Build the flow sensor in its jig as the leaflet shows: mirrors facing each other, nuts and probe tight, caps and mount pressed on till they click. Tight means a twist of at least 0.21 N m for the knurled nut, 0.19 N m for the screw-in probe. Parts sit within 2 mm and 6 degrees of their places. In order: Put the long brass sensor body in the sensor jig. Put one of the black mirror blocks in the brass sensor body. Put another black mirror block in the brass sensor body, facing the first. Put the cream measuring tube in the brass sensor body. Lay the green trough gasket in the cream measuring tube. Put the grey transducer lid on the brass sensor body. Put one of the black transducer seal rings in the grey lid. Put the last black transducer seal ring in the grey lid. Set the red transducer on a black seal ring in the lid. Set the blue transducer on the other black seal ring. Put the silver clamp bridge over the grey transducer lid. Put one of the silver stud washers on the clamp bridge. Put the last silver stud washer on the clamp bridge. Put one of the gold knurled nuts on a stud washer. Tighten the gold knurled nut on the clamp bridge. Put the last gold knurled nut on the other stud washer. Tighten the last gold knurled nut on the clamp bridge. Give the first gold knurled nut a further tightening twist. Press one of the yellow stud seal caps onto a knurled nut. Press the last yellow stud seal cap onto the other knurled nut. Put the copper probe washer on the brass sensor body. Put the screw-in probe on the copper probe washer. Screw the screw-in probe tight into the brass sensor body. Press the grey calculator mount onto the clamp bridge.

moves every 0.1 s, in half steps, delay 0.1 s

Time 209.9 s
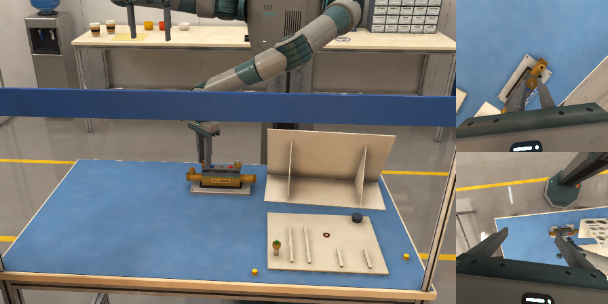C527 R430595669500600500595500468128e395562738 L479698618501600499453501588028e552591604

L502500501500646500500
L502500501500644500500
L502500501500644500500
L502500501500644500500
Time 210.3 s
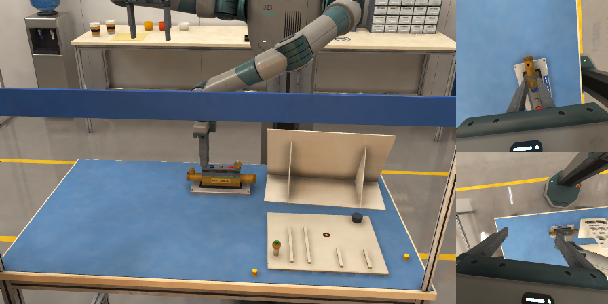C527 R430595669500600500595500468128e395562738 L479698618500600499535501594028e553591603

L503500503500644500500
L503500503500644500500e495500503
L503498503501644498500
L503498503501646498500
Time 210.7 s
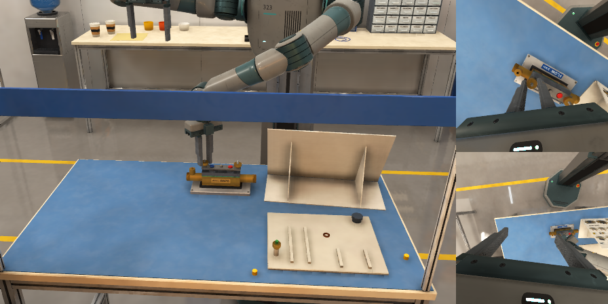C527 R430595669500600500595500468128e395562738 L479698618500600499594500535028e553590603

L503498503501644498500
L503498503500644500500
L503498503500644500500
L503498503500644500500
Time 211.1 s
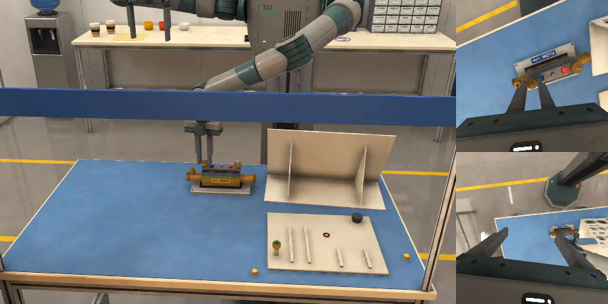C527 R429595669500600500595500468128e395562738 L478698618500600500588500452028e553591603

L503498503498644499500
L503498503498644499500
L503498503498642499500
L503498503500608500500
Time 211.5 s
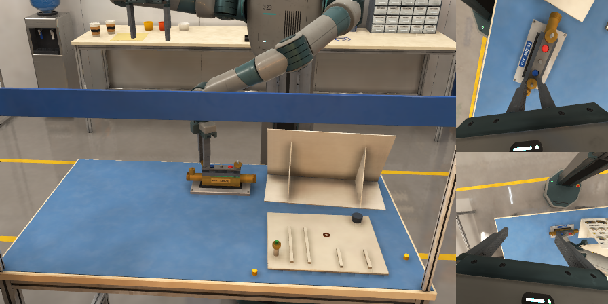C527 R430595669500600500595500468128e395562738 L478698618500600499522499403028e553591603

L503498503500564500500
hold
hold
hold
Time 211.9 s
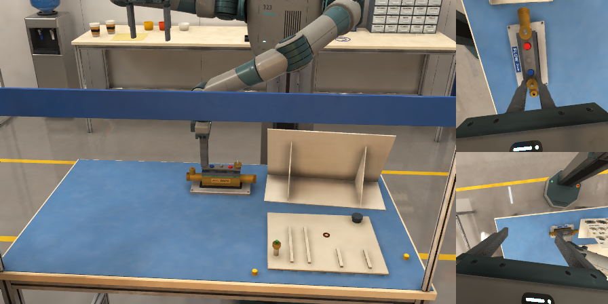C527 R430595669500600500595500468128e395562738 L478698618500600500495500400027e553591603

hold
L503498503500500500514
L503498503500500500507
hold
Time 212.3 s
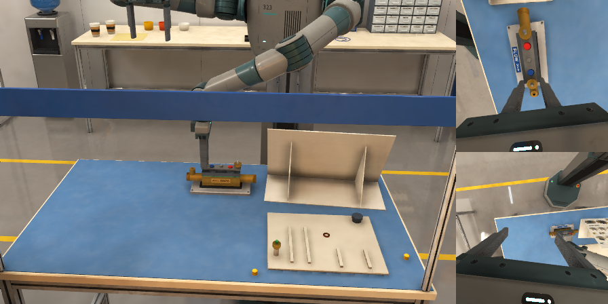C527 R430595669500600500595500468128e395562738 L478698619500600500494500400034e553591603

L503498500
L503498500500486500500e493498505
L503498500500444500500
L503498500500400500500
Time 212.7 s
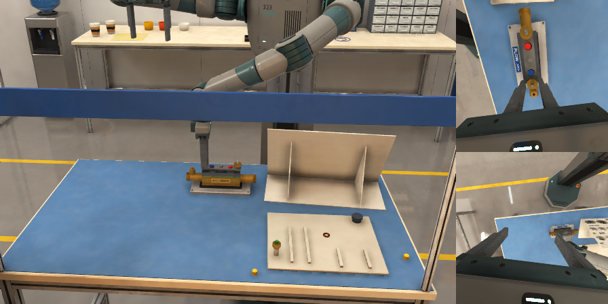C527 R430595669500600500595500468128e395562738 L478698618500600500505500400034e553590604

L504498501500372500500
L503498503500362500500
L503498503500358500500
L502498501500358500500
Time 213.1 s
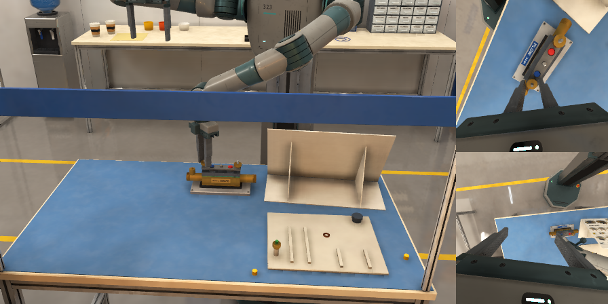C527 R430595669500600500595500468128e395562738 L479698618500600500574500433034e553591604

L502498501499358502500e495498503
L504498501499358502500
L504496501499358502500
L504496501500358500500
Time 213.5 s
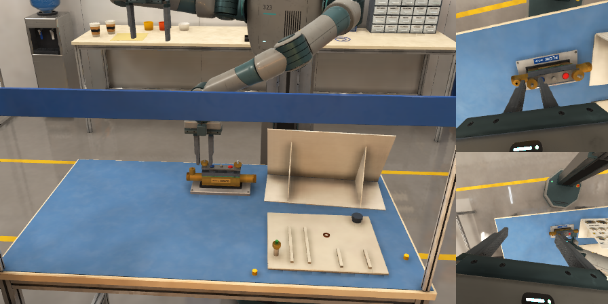C527 R429595669500600500595500468128e395562738 L479698618500600499599500510034e552590604

L503498500500356500500
L502498501500356500500
L503498503499358502500
L503498503499358502500e497500503
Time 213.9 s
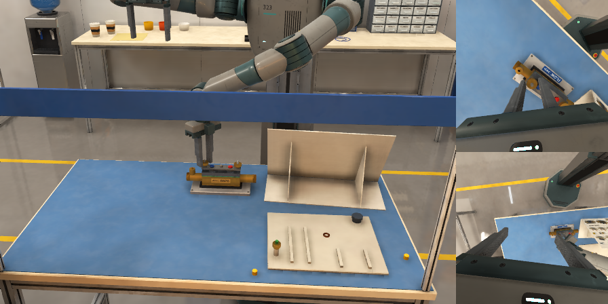C527 R430595669500600500595500468128e395562738 L478698618501600500558500581034e552591604

L503498503499358502500
L502498501499358502500
L502498501499358502500
L503498500499358502500
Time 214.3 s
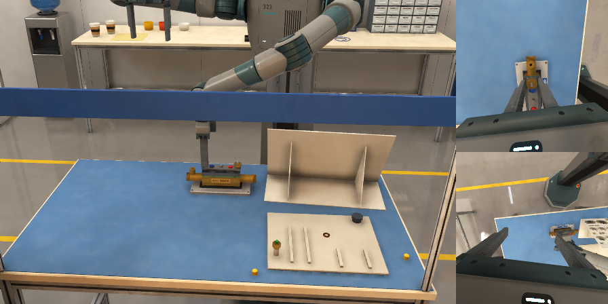C527 R430595669500600500595500468128e395562738 L478698618500600499478501598034e552591604

L504498501499358502500e499500502
L504498501500358500500
L503498503500358500500
L502498501499358502500
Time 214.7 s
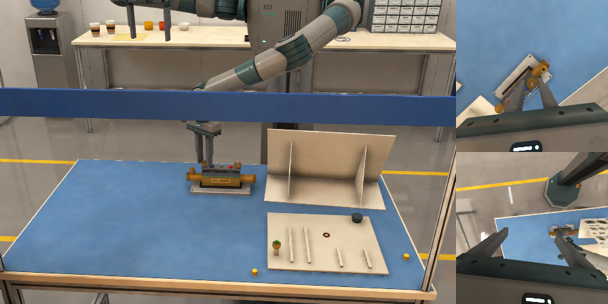C527 R430595669500600500595500468128e395562738 L479698618501600500413501549034e552591604

L503498503499358502500
L503498503499358502500e495498503
L504498501500356500500
L502496501500356500500
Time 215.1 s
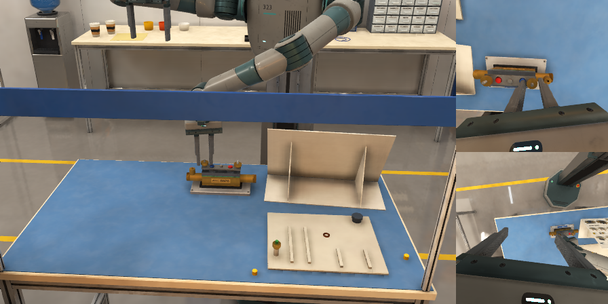C527 R430595669500600500595500468128e395562738 L479698619500600499406500467034e552590604

L503496500500362500500
L503496503499400502500
L503498503499446502488
hold
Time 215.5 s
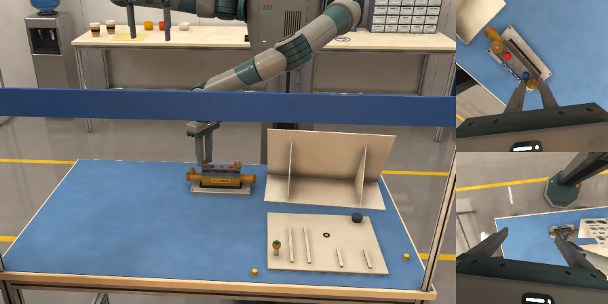C527 R429595669500600500595500468128e395562738 L479698619500600499444500417034e552590604

L503498500
hold
hold
hold
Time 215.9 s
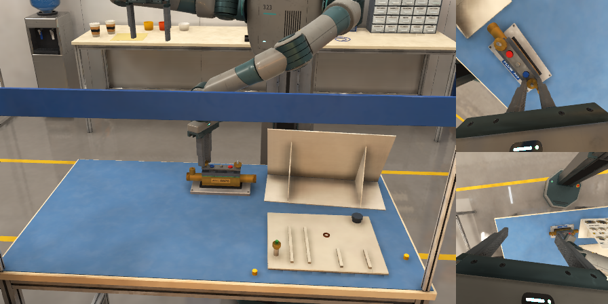C527 R430595669500600500595500468128e395562738 L478698618500600499445499416028e552590604

L503498503500504500500
L503498503500542500494
L503498503500588500500
L503498503501624498500
L503498503501638498500
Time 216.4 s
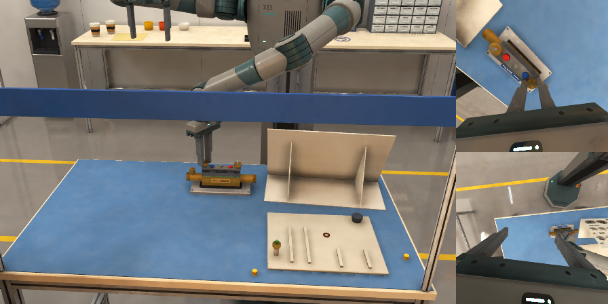C527 R430595669500600500595500468128e395562738 L478698618500600499423500437027e553590603

L503498503501642498500
L503498503500642500500
L503498500500644500500
L503496500500644500500
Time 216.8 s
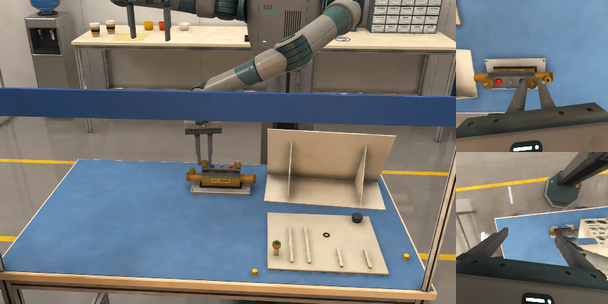C527 R430595669500600500595500468128e395562738 L479698618500600499401501515027e553591604

L503496500500644500500e495498503
L502496501500642500500
L502496501500642500500
L502496501500644500500
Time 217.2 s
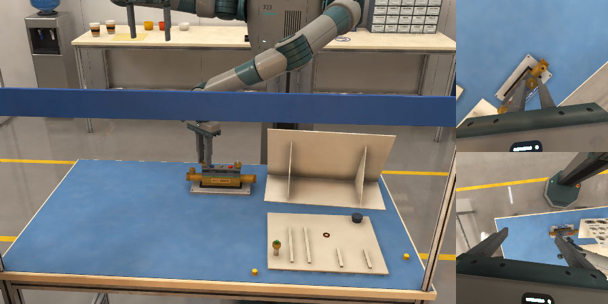C527 R430595669500600500595500468128e395562738 L479698618500600499446501584027e552590604

L502496501500644500500
L502496501500644500500
L502496501500644500500
L502496501500644500500
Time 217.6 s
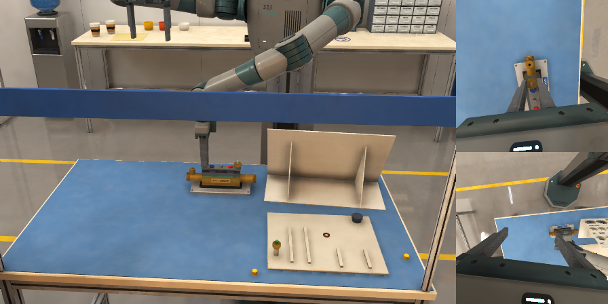C527 R430595669500600500595500468128e395562738 L479698618500600499527500596027e553591603

L503496503500642500500
L503496503500642500500
L503496503500644500500
L503496503500644500500
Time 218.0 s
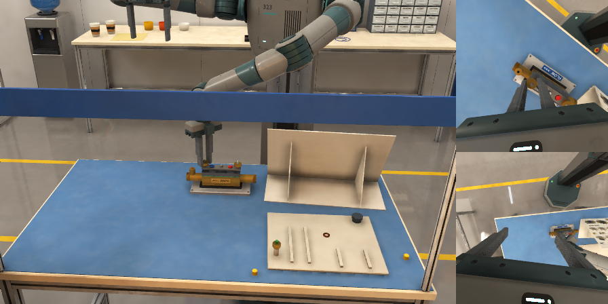C527 R429595669500600500595500468128e395562738 L479698618500600500590500543027e553591603

L503496503500644500500e488498505
L503496503498644499500
L503496503498644499500
L503496503498644499500
